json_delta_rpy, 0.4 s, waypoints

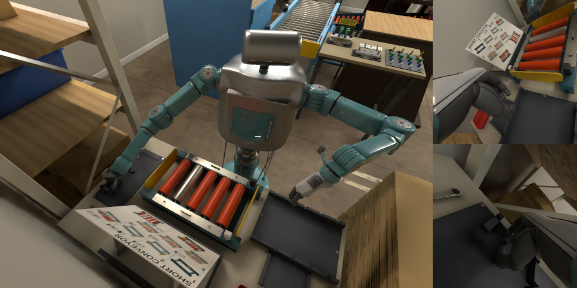R 543 -596 -4, 0 -1 -100, -2 -100 1, 13, tips 17 27 107, 17 67 107, 6 43 74. L 479 241 247, 0 -1 -100, -71 70 -1, 20, tips 15 -29 125, 21 -64 125, 4 -64 125. Base. Camera 897 58 941, -62 -20 -76, -31 95 1

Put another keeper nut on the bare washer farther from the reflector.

{"right": {"position": {"x": 0.1, "y": 0.0, "z": -3.1}, "rotation": {"roll": 0.1, "pitch": 0.0, "yaw": 0.0}, "grip": 0.06, "thumb": {"thumb_x": 0.4, "thumb_y": 5.1, "thumb_z": -0.1}, "index": {"index_x": 0.0, "index_y": -5.0, "index_z": -0.1}, "middle": {"middle_x": 0.0, "middle_y": 0.2, "middle_z": 0.3}}, "left": {"position": {"x": 0.3, "y": -0.4, "z": -0.2}, "thumb": {"thumb_x": -0.1, "thumb_y": 0.4, "thumb_z": -0.4}, "index": {"index_x": 0.0, "index_y": 0.1, "index_z": 0.0}, "middle": {"middle_x": 0.0, "middle_y": 0.1, "middle_z": 0.0}}, "base": {"forward": -0.2, "left": 0.0, "turn_left": 0.0}}
